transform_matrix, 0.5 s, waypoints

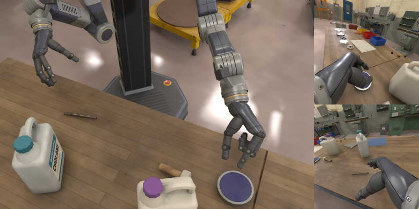R 333 -325 118, 51 51 -70, 73 -68 3, 96, tips 15 -12 123, 21 106 124, 4 106 125, -13 107 122, -28 104 102. L 793 31 119, 50 -59 -64, -82 -57 -11, 13, tips 15 -26 125, 16 -65 128, 6 -44 73, -10 -41 63, -22 -40 57. Camera 1066 -250 705, -63 20 -75, 31 95 -1
right matrix: 0.460 0.730 0.506 0.333 0.523 -0.683 0.510 -0.325 0.718 0.030 -0.696 0.118; gripper: 0.096; thumb: 0.015 -0.012 0.123; index: 0.021 0.106 0.124; middle: 0.004 0.106 0.125; ring: -0.013 0.107 0.122; little: -0.028 0.104 0.102
left matrix: 0.299 -0.815 0.496 0.793 -0.576 -0.569 -0.588 0.031 0.761 -0.110 -0.639 0.119; gripper: 0.013; thumb: 0.015 -0.026 0.125; index: 0.016 -0.065 0.128; middle: 0.006 -0.044 0.073; ring: -0.010 -0.041 0.063; little: -0.022 -0.040 0.057

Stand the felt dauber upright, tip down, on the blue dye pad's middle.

right matrix: 0.460 0.729 0.506 0.333 0.523 -0.683 0.510 -0.325 0.718 0.030 -0.696 0.118
left matrix: 0.039 -0.931 0.363 0.747 -0.923 -0.172 -0.343 -0.015 0.382 -0.322 -0.866 0.112; gripper: 0.024; thumb: 0.015 -0.020 0.125; index: 0.015 -0.074 0.125; middle: 0.006 -0.044 0.075; ring: -0.010 -0.040 0.066; little: -0.021 -0.039 0.060
